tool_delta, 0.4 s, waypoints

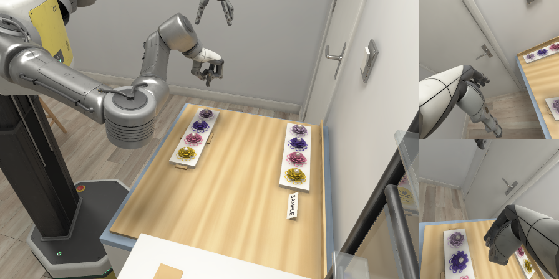R 1 492 898, 1 100 2, 86 -2 51, 0, tips 23 48 87, 19 51 134, 7 47 80, -11 43 71. L 19 366 1147, 0 100 0, -100 0 -9, 104, tips 9 10 133, 25 -112 135, 6 -113 135, -11 -113 131. Base. Camera 702, 1 64 77, 100 -1 0

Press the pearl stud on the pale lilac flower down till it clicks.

R496498494503498500500t500500500i500500501m500500501r500500501 L500500500 B500500500
